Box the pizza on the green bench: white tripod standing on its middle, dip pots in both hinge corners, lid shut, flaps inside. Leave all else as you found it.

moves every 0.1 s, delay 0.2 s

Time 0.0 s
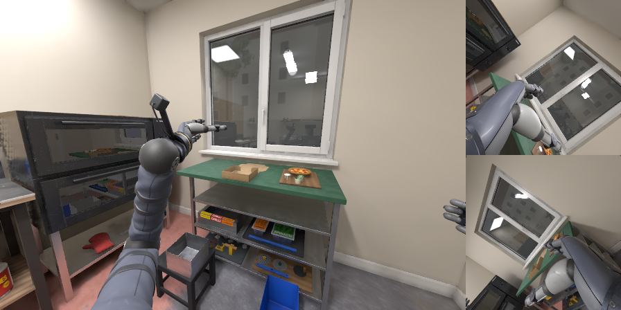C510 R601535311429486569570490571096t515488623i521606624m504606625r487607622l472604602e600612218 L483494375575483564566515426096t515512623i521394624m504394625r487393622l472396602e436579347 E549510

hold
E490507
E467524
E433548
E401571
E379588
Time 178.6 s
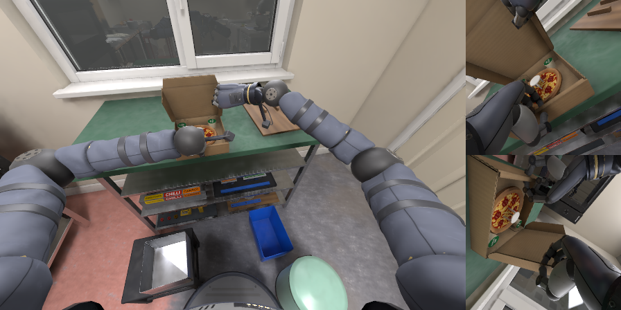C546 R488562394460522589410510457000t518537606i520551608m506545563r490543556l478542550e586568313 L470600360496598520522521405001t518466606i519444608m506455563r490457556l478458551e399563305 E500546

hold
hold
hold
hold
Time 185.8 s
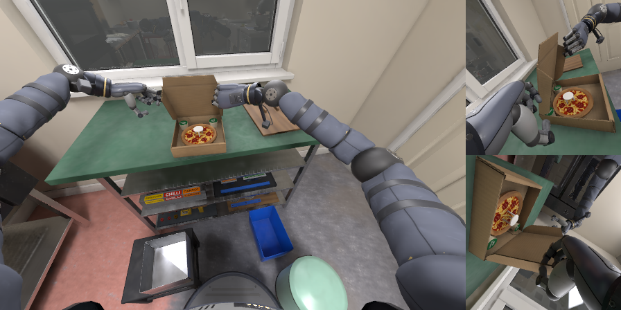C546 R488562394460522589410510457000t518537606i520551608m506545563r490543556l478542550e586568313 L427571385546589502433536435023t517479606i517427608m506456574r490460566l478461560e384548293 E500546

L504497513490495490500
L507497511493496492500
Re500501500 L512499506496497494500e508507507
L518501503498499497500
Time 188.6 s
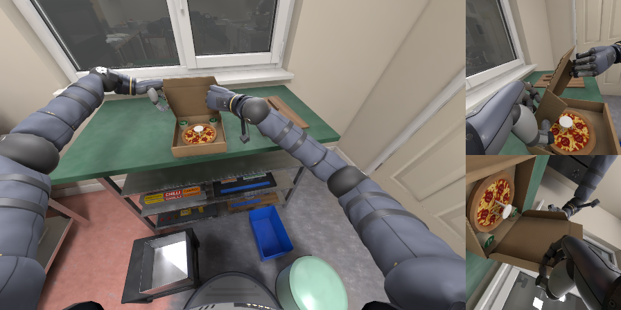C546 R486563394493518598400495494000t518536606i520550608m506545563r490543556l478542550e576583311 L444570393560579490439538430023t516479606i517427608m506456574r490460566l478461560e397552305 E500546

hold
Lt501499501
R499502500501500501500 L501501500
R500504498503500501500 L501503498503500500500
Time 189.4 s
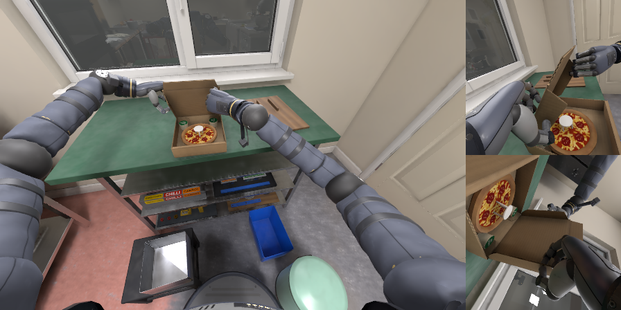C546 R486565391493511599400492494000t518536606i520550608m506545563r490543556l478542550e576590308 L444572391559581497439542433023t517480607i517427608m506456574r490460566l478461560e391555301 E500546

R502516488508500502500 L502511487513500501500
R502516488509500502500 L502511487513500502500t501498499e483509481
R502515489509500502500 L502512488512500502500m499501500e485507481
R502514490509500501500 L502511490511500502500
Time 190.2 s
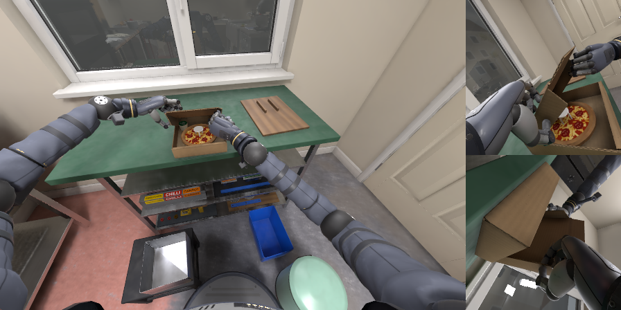C546 R488577382493486599401488491000t518536606i520550608m506545563r490543556l478542550e574610291 L446581383554580526436559451023t517479607i517427608m505456575r490460566l478461560e379563286 E500546

R503502500501497496500 L496501499501500500500
R504501500501496494500 L495501499m501501499
R505502500500496494500 L495501499
R505502501500497495500 L495501499501500500500t500500499m501500500
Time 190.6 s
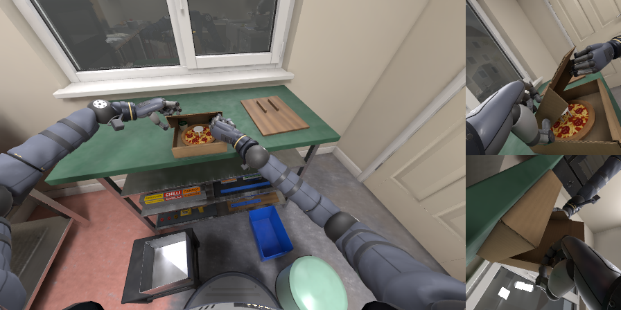C546 R488578382488484598401494487000t518537607i520550608m506545563r490543556l478542550e579607292 L444582382554579528436560452021t517478606i517427608m506457574r490460566l478461560e378564285 E500546

R504501501500498496500 L496500499t500501500m500499500
L498500500
hold
hold
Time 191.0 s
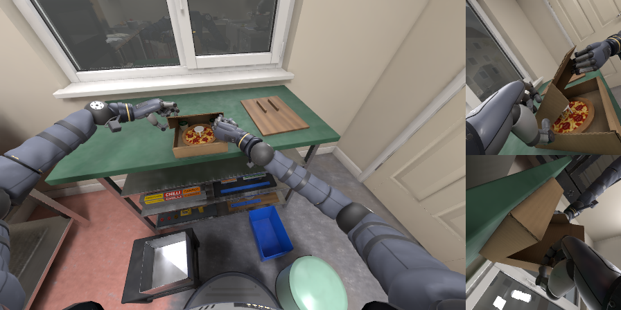C546 R490578382484484597401500484000t518537607i520550608m506545563r490543556l478542550e585602295 L442582382554579528436561453022t517478606i517427608m506457574r490460566l478461560e378564284 E500546

L500499500
hold
hold
L501499500
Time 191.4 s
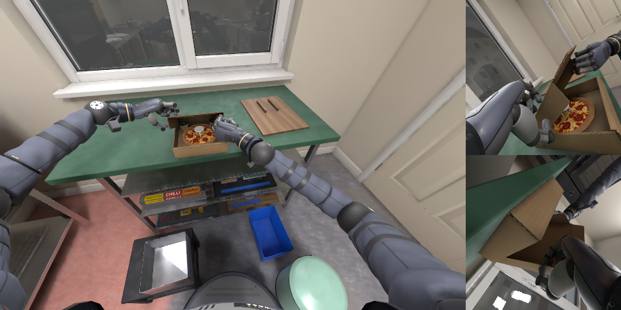C546 R489578382484484597401500484000t518537607i520550608m506545563r490543556l478542550e585602295 L442582382554579528436561453022t517479606i517427608m506456574r490460566l478461560e378564284 E500546

hold
hold
Rt500510496i502491494
Rt500504498i501496497 L500500500
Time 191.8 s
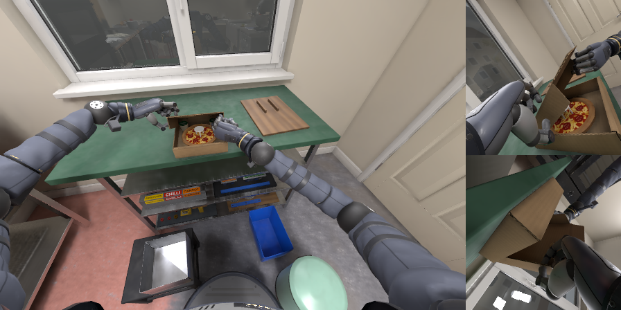C546 R490578382484484597401500484000t518537607i520550608m506545563r490543556l478542550e585602295 L443582382554579528436561453022t517479606i517427608m506456574r490460566l478461560e378564284 E500546

Rt500499500i501500500
Rt500498499i500502500
Rt500497500i499503500
Rt500496500i499504500
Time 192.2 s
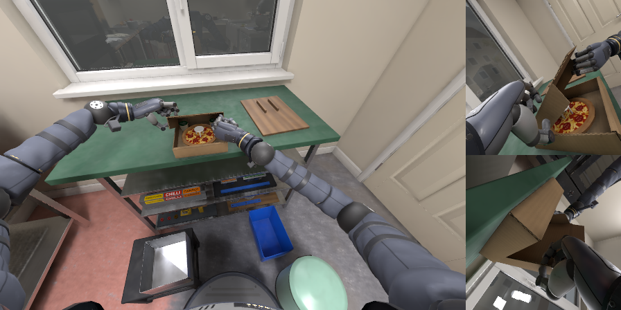C546 R490578382484484597401500484000t518535607i520551608m506545563r490543556l478542550e585602295 L442582382554579528436561453022t517479606i517427608m506456574r490460566l478461560e378564284 E500546

Rt501493501i499509500m500499504r500498502l500499501
Rt500495500i499508500m500498507r500499504l501498505
Rt500500499m500498508l500498504
R500500500t499504499m500500506r500499507l501499506
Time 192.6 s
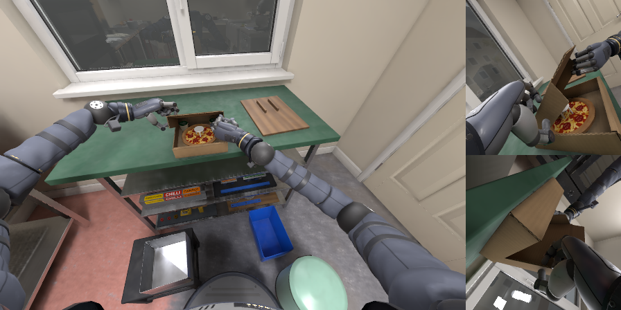C546 R490578382484484597401500484008t518528607i518560608m506543568r490541559l479540553e585602295 L442582382554579528436561453022t517479606i517427608m506456574r490460566l478461560e378564284 E500546

Rt499501500i499504500m500501506r500499505
R501501494t499494500i499508500r500499505l501500504
R503502486t500496500i500502500l500500502
R506503479t499492501i499508500
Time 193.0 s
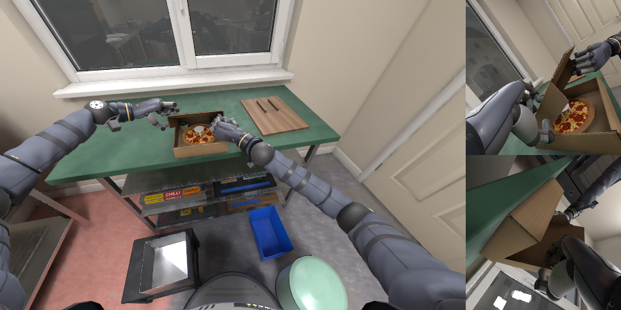C546 R490579381484485597401500484010t517529606i518565608m506544574r490540565l479539558e585603294 L442582382554579528436561453022t517479606i517427608m506456574r490460566l478461560e378564284 E500546

R509504474499501499500t498486503i498514503
R521500482495502497500t497485511i497521515m500500499 Li500501500
R534494496490503495500t498481516i498524517
R539492505488504494500t500476513i500525510
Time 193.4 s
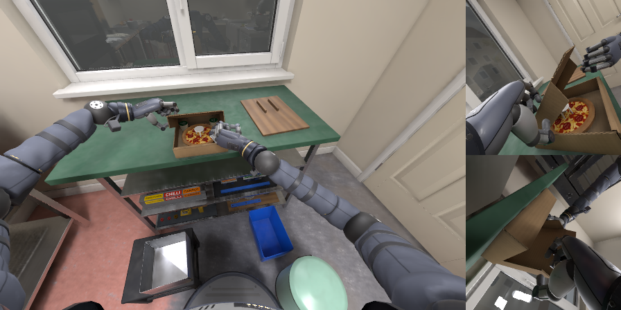C546 R495580372485488598401502485032t516515611i515580614m506544575r490540566l479539559e592604289 L442582382554579528436561453022t517479606i517426608m506456574r490460566l478461560e378564284 E500546

R535493506489504495500t500479506
R526494504491503496500t501486500
R518495503493502497500t500494499
R511496502494502499500 L500501500501500501500
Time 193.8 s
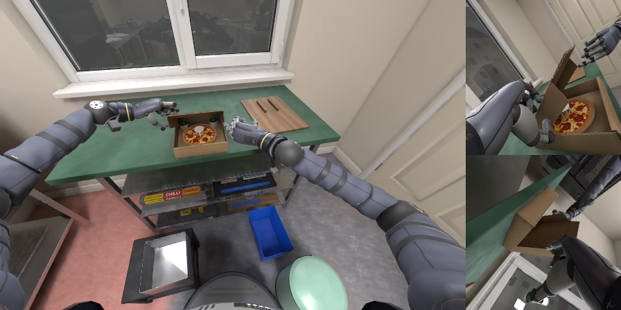C546 R511577374491506599401508490070t515489623i515604624m506544574r490540566l479539559e606589291 L442581382554579528436561453022t517479606i516427608m506456574r490460566l478461560e378564284 E500546

R504498500494502500500 L500503499502501503500i500501499
R501496499491503501500 L500506499504501506500
R501495498486504501500 L500508499507502508500
R501494498484504502500 L500510499508502509500
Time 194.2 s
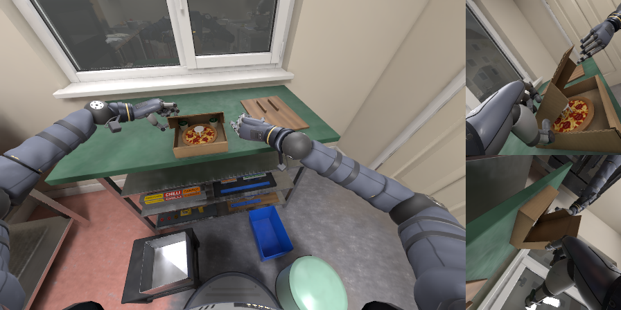C546 R513576374494518598400506493071t515488623i515604624m506544574r490540566l479539559e608584293 L442583382550581532432559457022t517479606i517427607m506456574r490460566l478461560e378564284 E500546

R501494498483505502500 L500511498509502510500
R502494499482505502500 L500511498509503510500
R502494499482505502500 L500512498509503511500i500501501
R502494499483505502500 L500512499509503511500
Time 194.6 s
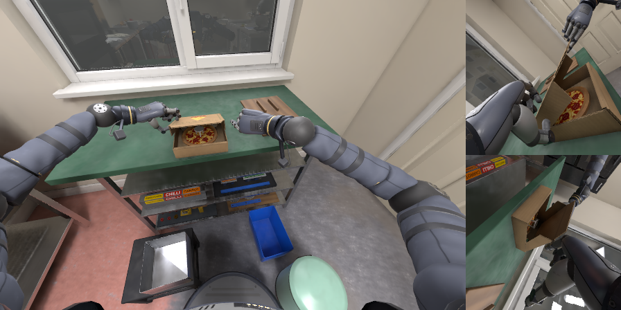C546 R514575373500543590400503499071t515488623i515604624m506544574r490540566l479539559e606577298 L442588382539582541422553467022t517479606i517427607m506456574r490460566l478461560e377565283 E500546

R502494499483505502500 L500511499508503510500
R502495499484504502500 L500510498507502508500e498497499
R502496499487503502500 L500508499506502507500
R502497500490503501500 L500505499504501505500
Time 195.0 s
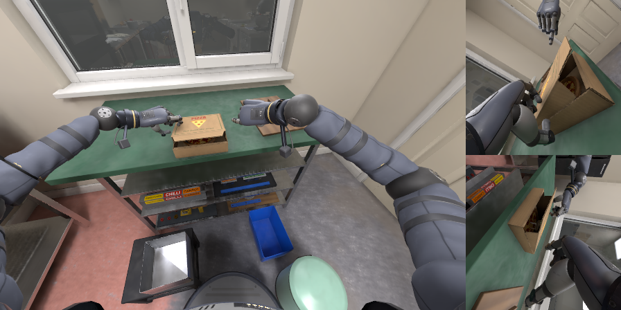C546 R515573372504562578400500505071t515488623i515604624m506544574r490540566l479539559e603571303 L442592381530582549415546475022t517479606i517428608m506456574r490460566l478461560e376564282 E500546

R501497500493502501500 L500503500503501503500t499502500i499499500
R498498499494501501500 L499502500501501502500t498509505i498489506
R494499499494499502500 L499501499500500502500t498513512i497478517
R490500499491498504500 L499500499500500502500t499520517i498472515
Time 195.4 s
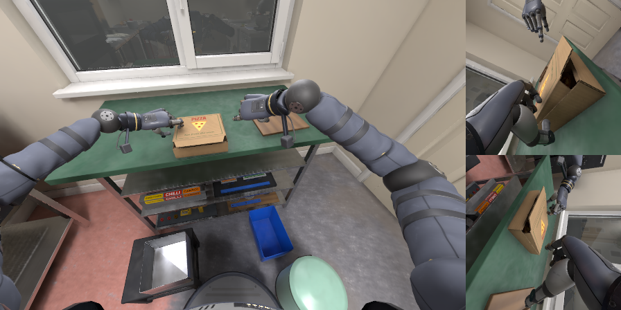C546 R515573371505571570400499508071t515488623i515604624m506544574r490540566l479539559e601568305 L441593381526581552412542479026t516481608i516425609m506456574r490460566l478461560e376564281 E500546

R487500498487497506500 L499499500500500502500t499518513i501486510
R484500497485496507500 L499498500499500503500t500513505i502496502
R483500496485495507500 L498498499499501503500
R483500496485495507500 L497498499499501504500t500502500
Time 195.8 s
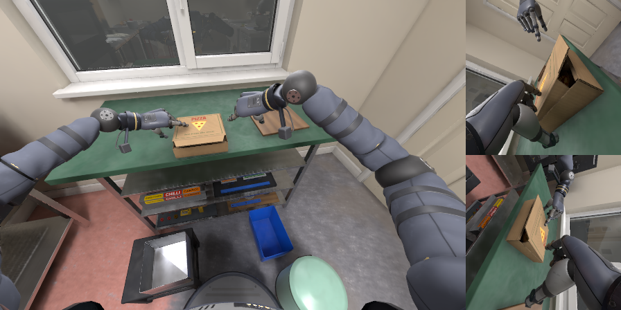C546 R508573369494584553400491503071t515488623i515604624m506544574r490540566l479539559e596568308 L440593381523583551410538479061t515504625i514399625m506456574r490460566l478461560e376563281 E500546

R482499497484495507500 L497497499499500504500i501502501
R482499497484495508500 L497497498498500505500i501503501
R483500497484496508500 L496497498498501505500
R483502497484496507500 L496496498499501505500
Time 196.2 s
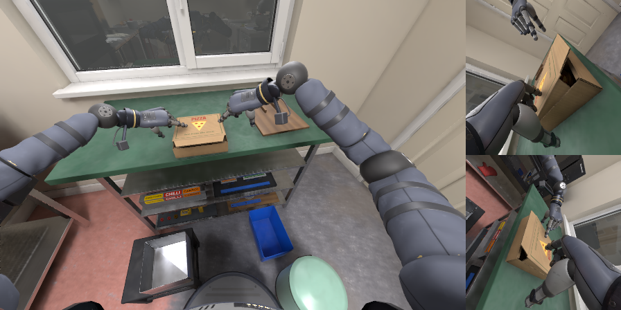C546 R500573367481593531402480499071t515488623i515604624m506544574r490540566l479539559e589568312 L439592380517585549408531478063t515506625i515400626m506456574r490460566l478461560e376561282 E500546

R482501497485496507500 L496497498499501506500i500502500
R482501497485496507500 L496497498498501506500
R483501497484495507500 L497497498498501506500i500500499
R483502497484495507500 L497497499498501505500i501498499
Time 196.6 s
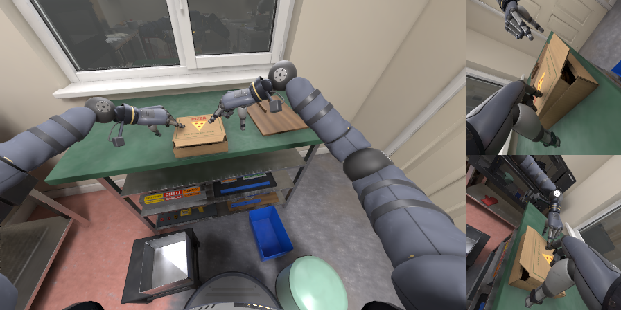C546 R493574365471595510404471499071t515488623i515604624m506544574r490540566l479539559e580570315 L437590379512587548405524479061t515506625i515404626m506456574r490460566l478461560e376558282 E500546

R482502497484496508500 L497498499498501505500i501497498
R482502497484496508500 L497498499499501505500i501495497
R482502496485496507500 L497498498499501504500i501492496
R482502496485496507500 L497498498499500503500i501493496
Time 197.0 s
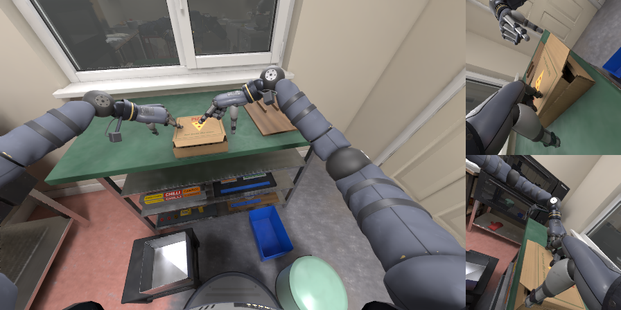C546 R484574363461590484408460501071t515488623i515604624m506544574r490540566l479539559e570572316 L435589379506589546403517480061t515506625i515402626m506456574r490460566l478461560e376556284 E500546

R482502497484495507500 L497498499499500503500i500497499
R482503497484495507500 L498498499499500503500i499502502
R482503497485496507500 L499498499500501503500i499504503
R484503497486496507500 L499498499500501503500i499505502
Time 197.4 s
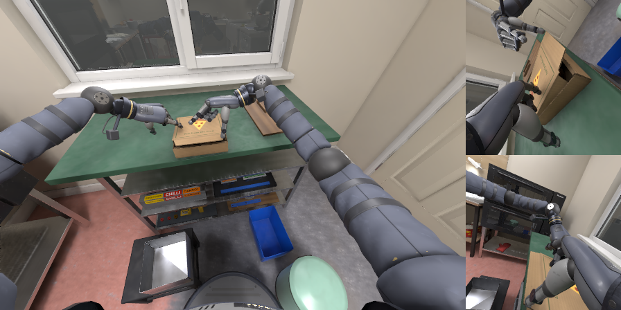C546 R475575360453577457413450506071t515488623i515604624m506544574r490540566l479539559e558572317 L434589378501590544403511480064t515506625i515397624m506456574r490460566l478461560e376555284 E500546

R486502497488496506500e481494500 Li500503501
R489502497491498504500e487495502 L499499500499500501500
R493501498494499502500e492496501 L499499500499500501500t500502500i500497500
R496501499496499502500e495497500 L501494501500500501500t500507498i500493498
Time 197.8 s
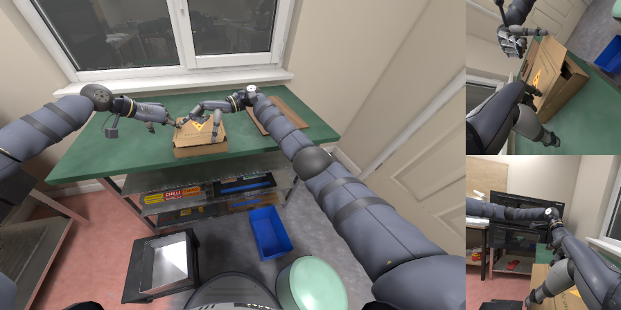C546 R470576358450565443417445511071t515488623i515604624m506544574r490540566l479539559e550571317 L434588378499590543402509481062t515506625i515401626m506456574r490460566l478461560e377554284 E500546

Re498499500 L503487503
L510486513501500501500
L518490527501500502500e521493527
L525497537501500502500e529493533
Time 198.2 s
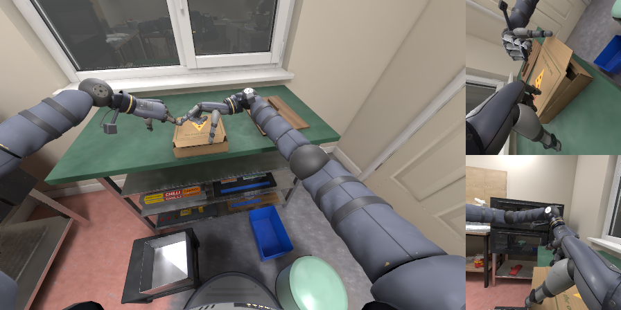C546 R469575358449563441418444511071t515488623i515604624m506544574r490540566l479539559e549570318 L435584381498590544402508481072t515512623i515394624m506456574r490460566l478461560e379552288 E500546

L527500541502500503500
L528502541503500503500
L528502541503500503500
L527502541502500503500
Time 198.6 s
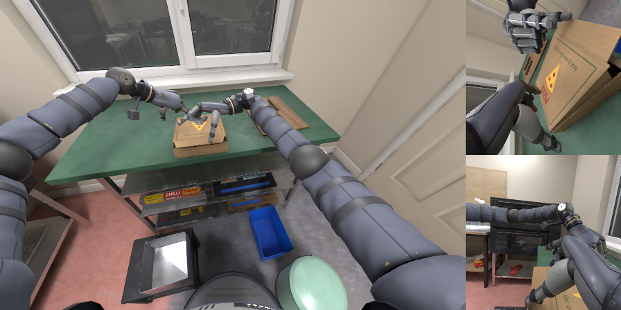C546 R469576358449563441418444511071t515488623i515604624m506544574r490540566l479539559e548570317 L446584398495589546402504481072t515512623i515394624m506456574r490460566l478461560e394551302 E500546

L527501542502500502500
L525503537503500502500
L521506529
L514512518502500502500
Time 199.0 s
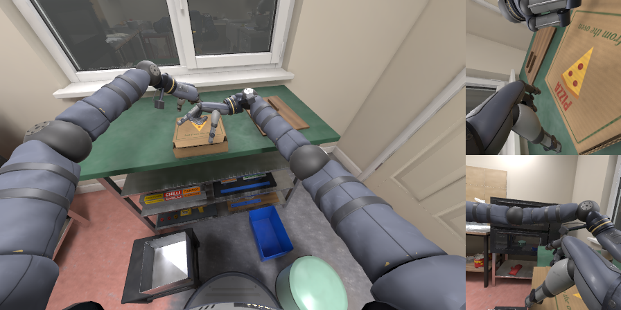C546 R469576358449563441418444511071t515488623i515604624m506544574r490540566l479539559e548570317 L459585417492587548402501482072t515512623i515394624m506456574r490460566l478461560e417550315 E500546

L507520506
L502521499
L500516497
L500509498
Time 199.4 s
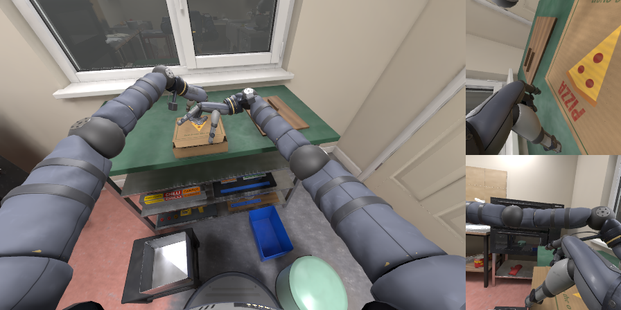C546 R469576358449563441418444511071t515488623i515604624m506544574r490540566l479539559e548570317 L462592420491587549402500482072t515512623i515394624m506456574r490460566l478461560e426553318 E500546

L501504499
hold
hold
hold
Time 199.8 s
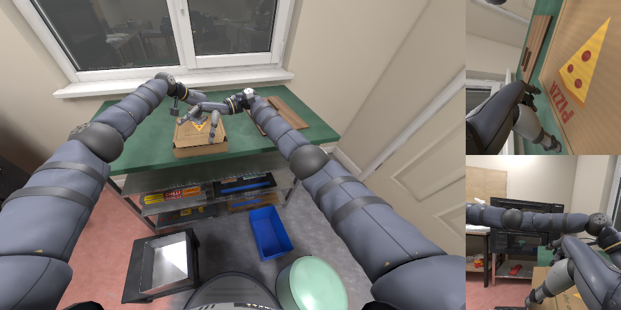C546 R469576358449563441418444511071t515488623i515604624m506544574r490540566l479539559e548570317 L462594419491587549402500482072t515512623i515394624m506456574r490460566l478461560e425554317 E500546

hold
hold
hold
hold
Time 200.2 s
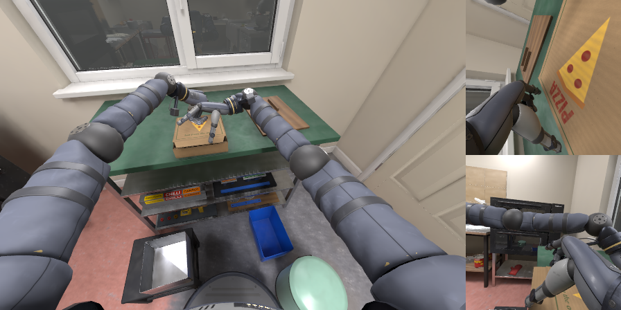C546 R469576358449563441418444511071t515488623i515604624m506544574r490540566l479539559e548570317 L462594419491587549402500482072t515512623i515394624m506456574r490460566l478461560e425554317 E500546

hold
hold
hold
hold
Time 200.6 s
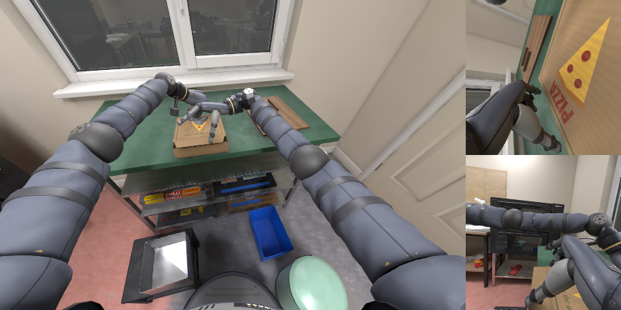C546 R469576358449563441418444511071t515488623i515604624m506544574r490540566l479539559e548570317 L462594419491587549402500482072t515512623i515394624m506456574r490460566l478461560e425554317 E500546

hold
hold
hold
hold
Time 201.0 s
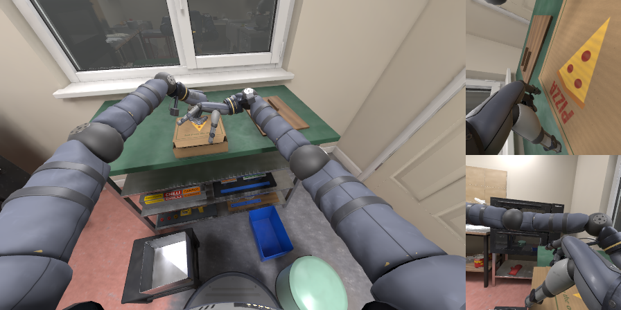C546 R469576358449563441418444511071t515488623i515604624m506544574r490540566l479539559e548570317 L462594419491587549402500482072t515512623i515394624m506456574r490460566l478461560e425554317 E500546

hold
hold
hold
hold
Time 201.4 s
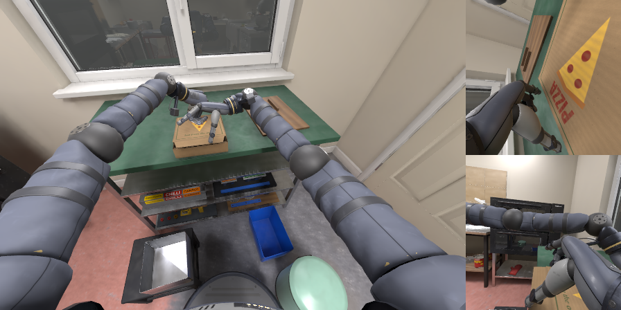C546 R469576358449563441418444511071t515488623i515604624m506544574r490540566l479539559e548570317 L462594419491587549402500482072t515512623i515394624m506456574r490460566l478461560e425554317 E500546

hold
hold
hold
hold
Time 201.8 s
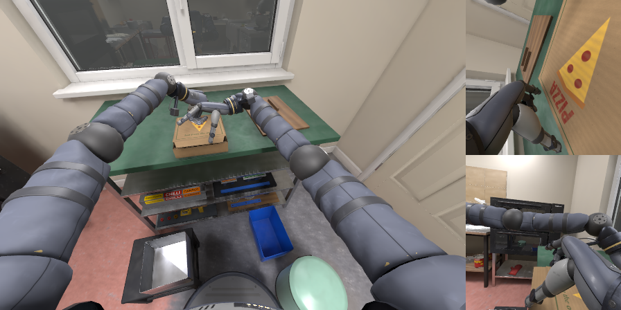C546 R469576358449563441418444511071t515488623i515604624m506544574r490540566l479539559e548570317 L462594419491587549402500482072t515512623i515394624m506456574r490460566l478461560e425554317 E500546

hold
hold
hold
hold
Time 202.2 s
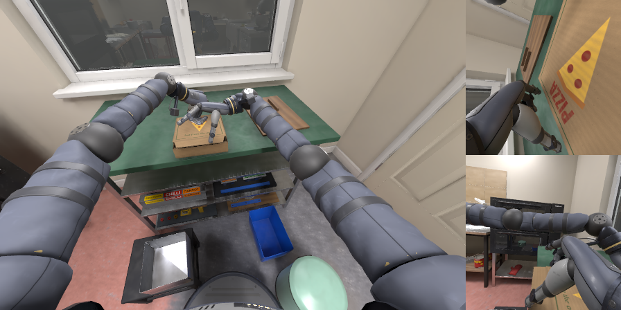C546 R469576358449563441418444511071t515488623i515604624m506544574r490540566l479539559e548570317 L462594419491587549402500482072t515512623i515394624m506456574r490460566l478461560e425554317 E500546

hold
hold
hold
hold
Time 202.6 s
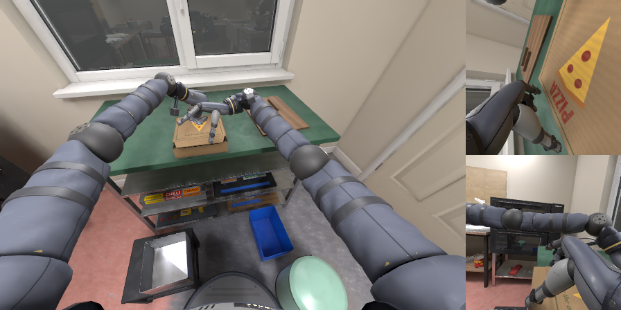C546 R469576358449563441418444511071t515488623i515604624m506544574r490540566l479539559e548570317 L462594419491587549402500482072t515512623i515394624m506456574r490460566l478461560e425554317 E500546

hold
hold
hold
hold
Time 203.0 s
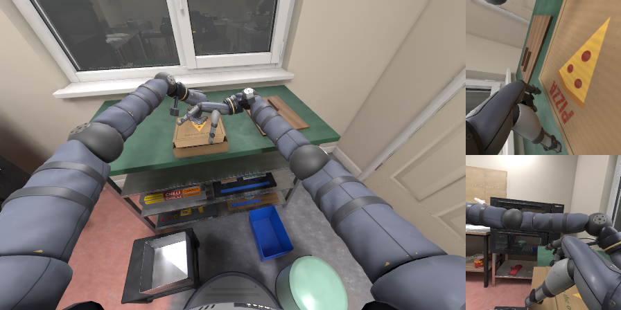C546 R469576358449563441418444511071t515488623i515604624m506544574r490540566l479539559e548570317 L462594419491587549402500482072t515512623i515394624m506456574r490460566l478461560e425554317 E500546

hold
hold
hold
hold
